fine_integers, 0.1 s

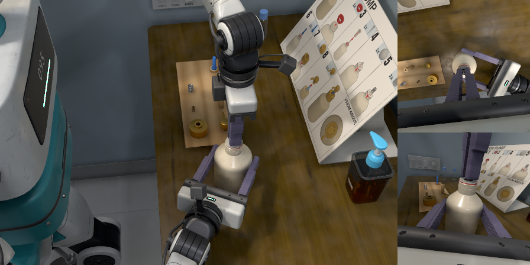R 455 86 71, 45 87 -17, 89 -46 -1, 79. L 451 76 154, 0 0 -100, 0 -100 0, 8. Base. Camera 326 -552 926, 5 64 -76, 99 -11 -2
45504,8554,7065,-17073,-10307,-14337,7908,45052,7629,15444,-31387,-18,-23,821,0,0,0

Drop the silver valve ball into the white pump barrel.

45495,8553,7072,-17114,-10339,-14312,7300,45038,7616,15454,-31402,-22,-40,2021,3,2,3
